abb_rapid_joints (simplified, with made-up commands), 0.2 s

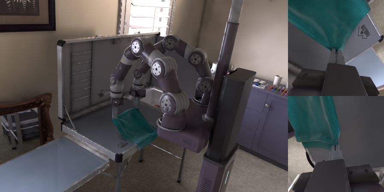R joints -14 31 27 91 0 32 -76, 453 -87 903, 0 0 -100, 100 0 0, 2. L joints -11 32 22 94 0 31 -134, 455 115 904, -1 0 -100, -58 82 1, 6. Torso joints 724. Base. Camera -388 1137 1580, 50 -78 -37, -81 -58 11
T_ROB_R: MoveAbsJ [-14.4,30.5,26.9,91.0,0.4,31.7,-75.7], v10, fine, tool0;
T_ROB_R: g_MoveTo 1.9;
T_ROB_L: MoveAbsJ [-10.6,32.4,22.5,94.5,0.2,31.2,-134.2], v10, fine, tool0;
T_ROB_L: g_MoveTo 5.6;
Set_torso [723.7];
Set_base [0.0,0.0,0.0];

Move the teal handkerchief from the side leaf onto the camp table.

T_ROB_R: MoveAbsJ [-13.8,35.7,25.7,85.8,0.2,32.6,-76.2], v150, fine, tool0;
T_ROB_R: g_MoveTo 1.1;
T_ROB_L: MoveAbsJ [-10.1,37.6,21.5,89.2,0.1,32.0,-134.6], v150, fine, tool0;
T_ROB_L: g_MoveTo 4.1;
Set_base [0.1,0.0,0.0];
